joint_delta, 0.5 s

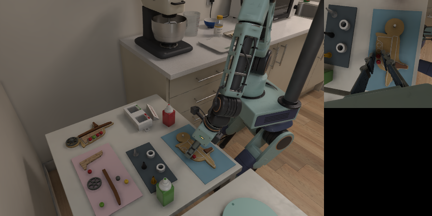R joints -42 27 2 128 -42 34 -48, 363 176 36, 23 -28 -93, -78 -63 0, 24. Torso joints 281. Base. Camera 631 734 703, -21 -77 -60, -96 27 -1

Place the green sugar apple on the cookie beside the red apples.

R516473515494521526463495 B500500500
